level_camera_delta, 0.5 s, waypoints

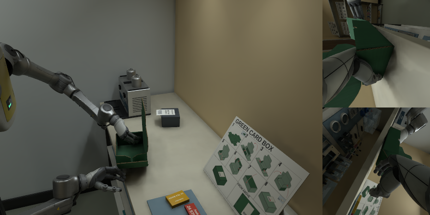R -180 794 898, 96 25 -11, 11 0 99, 52, tips 13 17 134, 25 85 136, 7 85 135, -11 85 131. L -142 805 1254, 77 62 16, -20 0 98, 4, tips 16 -36 134, 24 -56 135, 6 -57 134, -11 -57 131. Base. Camera 1651, 0 43 90, 100 1 0

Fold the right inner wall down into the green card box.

R502436550503500529501t500500499i500500500m500500501r499501500 L501511496502501495496t502477492i498512495m499505498r500503499 B500500500
